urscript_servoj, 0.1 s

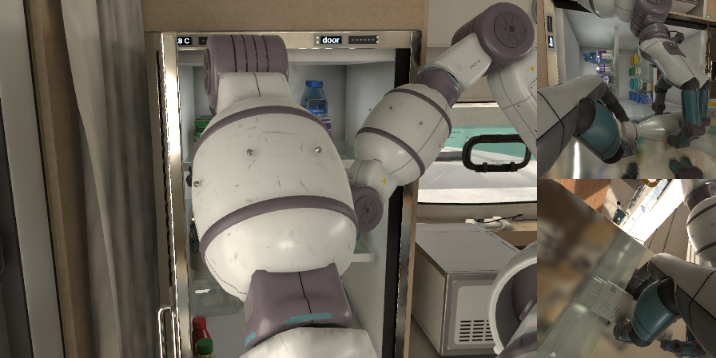R joints 162 -11 -123 112 -17 -45 82, 501 446 250, 85 52 2, -52 85 -1, 48, tips 22 24 153, 31 92 154, 6 93 154. L joints 32 90 28 115 115 -72 -61, 499 449 344, 76 13 -64, -19 98 -3, 16, tips 21 -34 153, 23 -83 155, 9 -56 78. Torso joints 547. Camera -65 923 498, 66 -72 -22, -74 -67 -1
servoj([2.8291, -0.1928, -2.1467, 1.9526, -0.3029, -0.7938, 1.4292]) # right
rq_move(151) # right
set_thumb([0.022, 0.024, 0.153]) # right
set_index([0.031, 0.092, 0.154]) # right
set_middle([0.006, 0.093, 0.154]) # right
servoj([0.5627, 1.5729, 0.4891, 2.0026, 2.0016, -1.2585, -1.0732]) # left
rq_move(222) # left
set_thumb([0.021, -0.034, 0.153]) # left
set_index([0.023, -0.083, 0.155]) # left
set_middle([0.009, -0.056, 0.078]) # left
set_torso([0.547])

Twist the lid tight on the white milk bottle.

servoj([2.8289, -0.1921, -2.1466, 1.9517, -0.3047, -0.7918, 1.4295]) # right
rq_move(183) # right
set_thumb([0.024, 0.056, 0.145]) # right
set_index([0.030, 0.071, 0.149]) # right
set_middle([0.007, 0.081, 0.151]) # right
servoj([0.5624, 1.5735, 0.4886, 2.0027, 1.9979, -1.2603, -1.0695]) # left
rq_move(252) # left
set_thumb([0.021, -0.035, 0.153]) # left
set_index([0.023, -0.082, 0.155]) # left
